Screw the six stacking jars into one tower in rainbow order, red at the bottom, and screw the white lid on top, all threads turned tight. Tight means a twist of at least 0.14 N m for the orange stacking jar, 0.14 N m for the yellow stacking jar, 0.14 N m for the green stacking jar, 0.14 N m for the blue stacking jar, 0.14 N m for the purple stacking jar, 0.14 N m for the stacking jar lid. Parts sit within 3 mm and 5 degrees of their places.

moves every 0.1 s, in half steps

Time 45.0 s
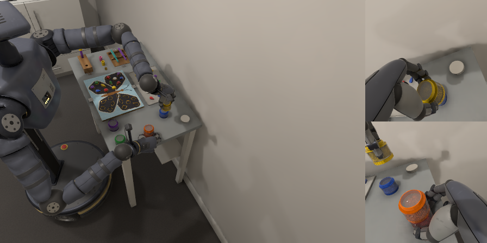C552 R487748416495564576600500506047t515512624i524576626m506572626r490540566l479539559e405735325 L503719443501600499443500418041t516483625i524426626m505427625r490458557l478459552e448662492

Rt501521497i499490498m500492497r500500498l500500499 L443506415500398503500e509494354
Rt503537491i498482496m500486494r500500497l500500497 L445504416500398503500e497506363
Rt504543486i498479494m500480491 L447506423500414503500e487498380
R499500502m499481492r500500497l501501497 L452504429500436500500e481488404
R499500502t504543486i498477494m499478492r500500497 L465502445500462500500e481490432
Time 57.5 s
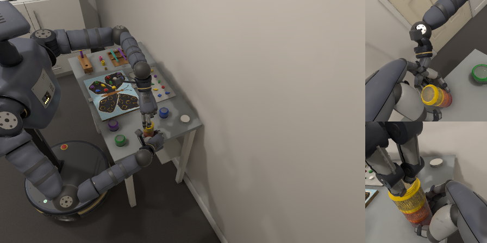C552 R487748416464565567589500547040t514517624i523573626m506571625r490543556l478542551e420724325 L479717419498600502461497592073t516497624i524409626m506409626r490460562l478460556e442677513

R494504495502542501500 L454504493500420503500r500500502l500500502e494484513
R493504496502542501500 L455514489500422503500r500500502
R493504496501538498500 L453524482500420503500r500500502
R493504499501530498500 L451530475500416500500r500500502l501500501
R496502499501520498500 L449536471500414497500
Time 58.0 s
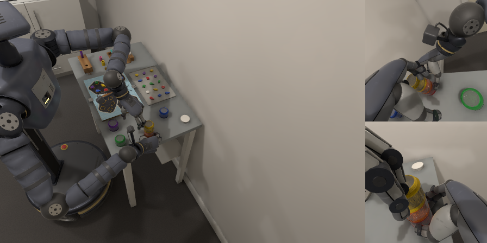C552 R487748415488565575599500516040t514517624i523573626m506571625r490543556l478542551e412726318 L466723415497600499409497541073t516497624i524409626m506409626r490460565l478460558e444675509

R499502502502510501500 L447540467501414496500
R500504503502504501500 L448544465503418497500l500501501
L453544466503432497500e517516385
L462544474503452497500e510494412
L477536487e504490451
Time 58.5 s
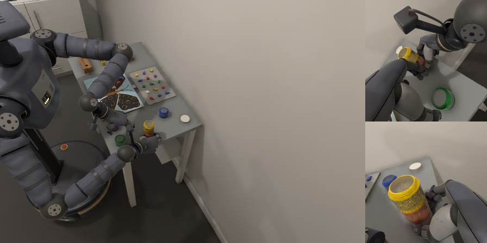C552 R487748415489564576599501514040t514517624i523573626m506571625r490543556l478542551e411727319 L454733407501600499401500485073t516497624i524409626m506409626r490460566l478461560e450679482

L491526495e501496483
L497514500
hold
hold
hold
L500506500t499495500i500504500m500505500
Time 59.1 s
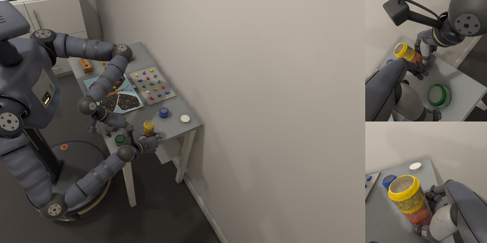C552 R487748415489564576599501514040t514517624i523573626m506571625r490543556l478542551e411727319 L453736406500600500401500483073t516497624i524409626m506410626r490460566l478461560e450679479

L500514500
L498526499502500501500t500495500i500504500m500505500
L498534499t500495500i500504500m500505500
L500536500t500495500i500504500m500505500
L502530501t500496500i500504500m500505500
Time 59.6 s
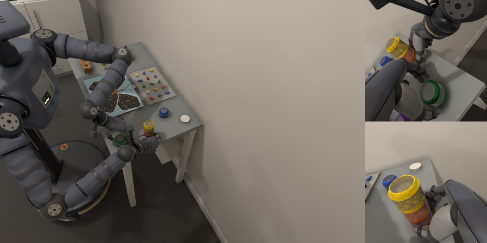C552 R487748415489564576599501514040t514517624i523573625m506571625r490543556l478542551e411727319 L452744406500600501401500483057t515489624i524416626m506418626r490460566l478461560e449683478

L502522501t500496500i500505500m500506500
L500514500t500496500i500505500m500506500
Lt500496500i500505500m500506500
Lt500496500i500505500m500506500
Lt500501500i500505500m500501500
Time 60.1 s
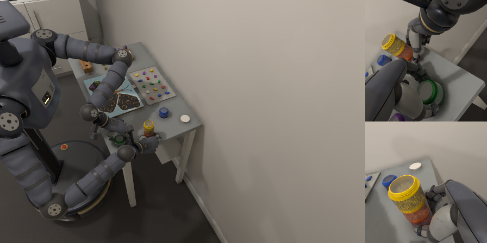C552 R487748415489564576599501514040t514517624i523573626m506571625r490543556l478542551e411727319 L452747406500600500401500483046t515486624i524423626m506425626r490460566l478461560e449685478

Li500505500
Rt503542485i498477493 Li500506500
Lt501490499i500503499m500506498
L502498501t502473495i499510498m500513496r500500498l501499498
L502482501t504458488i498517495m499519493r500500497
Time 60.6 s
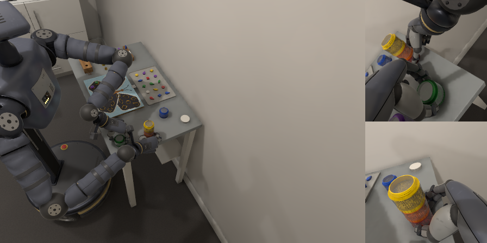C552 R487748415489564576599501514040t514517624i524573626m506571625r490543556l478542551e411727319 L452746406500600500401500483043t515484624i524426625m506427625r490460565l479461559e449685478

L500458500500494500500t504457485i498520494m499520492l501499497e504472498
R499502502 L501424498500476500500t504457485i497522494m499522492r500500497e505436478
Re497496500 L503394500500458500500r500500497l500500498e501390464
L504378501500444500500t503462488i498521495m500521493l500500498e493372458
R499502502501502498500 L504374501500436500500t503458485i498523494m501522492r500500497l500500498e483384460
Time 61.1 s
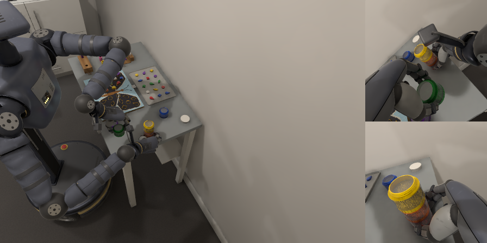C552 R487748415489564576599501514040t514517624i524573626m506571625r490543556l478542551e411726319 L453725406500600500410500456041t516483624i523426625m505427625r490460561l479460555e449664472

R497502500500510500500 L506372502502434501500l500499498e469376462
R496502502500522500500 L513372506502434501500i497522494r500499497l500499498e457368467
R493504502500534500500t504542485 L537382512500434500500l500499498e461402478
R492504501500544497500 L563404524500434500500e469436487
R493504502501548498500 L593446535500434500500r500499498l500499498e480464483
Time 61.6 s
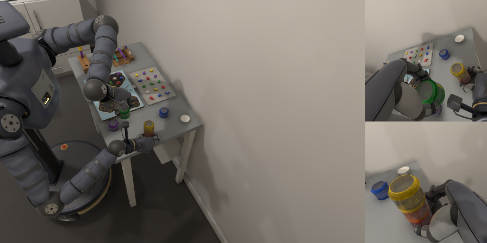C552 R486748415510565576599500486040t515517624i524573626m506571625r490543556l478542551e404735323 L463692410500600500458500409041t515483624i524427625m506427625r490459557l478459552e440637465

R493502502500548500500 L609486541500434500500e492492475
R494502501500538500500 L605532540500434500500e507528467
R497502500501526498500 L587566533500438500500r500498499e518556463
R500502500501514498500 L554584519501454498500e523568472
L526586509501470498500e521568487
